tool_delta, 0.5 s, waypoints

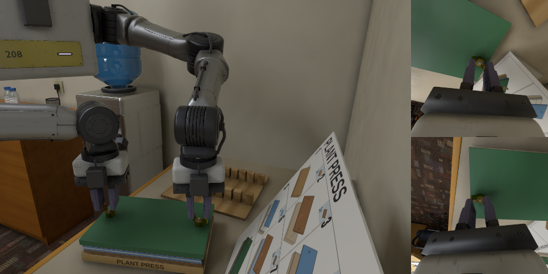R -207 303 475, 0 100 0, 100 0 10, 20. L -12 301 446, 1 100 1, 100 -1 5, 20. Base. Camera 392, 0 32 95, 100 0 0

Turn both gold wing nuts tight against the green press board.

R500500509500501411500 L500500509500500412500
